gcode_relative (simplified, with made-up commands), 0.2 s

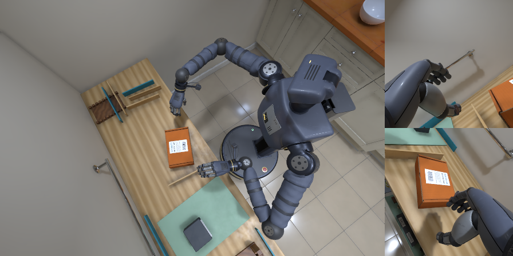R 544 -220 983, -6 4 -100, 59 81 0, 60, tips 15 9 124, 21 84 125, 4 84 125, -12 84 122, -27 87 110. L 485 152 991, 82 -1 -57, -57 0 -82, 59, tips 15 -10 124, 21 -84 125, 4 -84 125, -12 -84 122, -27 -87 109. Base. Camera 512 248 1995, -1 -31 -95, -98 18 -5

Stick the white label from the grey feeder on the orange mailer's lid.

M2
